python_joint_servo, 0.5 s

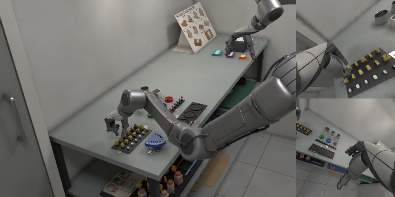R joints 56 77 -45 129 -119 80 -115, 515 -250 308, 0 0 -100, 100 0 0, 104, tips 9 -10 133, 25 112 135, 7 113 135, -11 113 131. L joints 38 12 -15 64 2 -66 34, 791 250 50, -1 0 -100, -98 -21 1, 6, tips 16 -34 134, 17 -65 135, 7 -47 80, -10 -43 71. Torso joints 861. Base. Camera -137 938 843, 64 -60 -48, -72 -69 -8
right.servo_j([0.986, 1.352, -0.780, 2.253, -2.069, 1.394, -2.010])
right.gripper.move(0.104)
right.move_thumb(0.009, -0.010, 0.133)
right.move_index(0.025, 0.112, 0.135)
right.move_middle(0.007, 0.113, 0.135)
right.move_ring(-0.011, 0.113, 0.131)
left.servo_j([0.668, 0.210, -0.255, 1.121, 0.039, -1.148, 0.593])
left.gripper.move(0.006)
left.move_thumb(0.016, -0.034, 0.134)
left.move_index(0.017, -0.065, 0.135)
left.move_middle(0.007, -0.047, 0.080)
left.move_ring(-0.010, -0.043, 0.071)
torso.move(0.861)
base.move(0.000, 0.000, 0.000)

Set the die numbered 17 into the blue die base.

right.servo_j([0.985, 1.352, -0.781, 2.252, -2.068, 1.393, -2.011])
left.servo_j([0.662, 0.208, -0.261, 1.114, 0.025, -1.133, 0.601])
left.gripper.move(0.000)
left.move_thumb(0.016, -0.035, 0.134)
left.move_index(0.017, -0.067, 0.135)
